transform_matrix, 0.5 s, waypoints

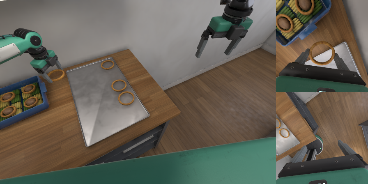R 489 -351 297, 0 0 -100, 0 -100 0, 110. L 678 373 95, 0 0 -100, 93 -36 1, 85. Base. Camera 129 -10 582, 60 -8 -80, -14 -99 0
right matrix: 1.000 -0.001 -0.001 0.489 -0.001 -1.000 0.001 -0.351 -0.001 -0.001 -1.000 0.297; gripper: 0.110
left matrix: 0.359 0.933 0.005 0.678 0.933 -0.359 -0.001 0.373 0.001 0.005 -1.000 0.095; gripper: 0.085
base: 0.000 0.000 0.000

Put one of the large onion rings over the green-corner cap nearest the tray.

right matrix: 1.000 -0.001 0.000 0.489 -0.001 -1.000 0.001 -0.351 0.000 -0.001 -1.000 0.297
left matrix: 0.360 0.933 0.004 0.656 0.933 -0.360 -0.002 0.516 0.000 0.005 -1.000 0.090; gripper: 0.084
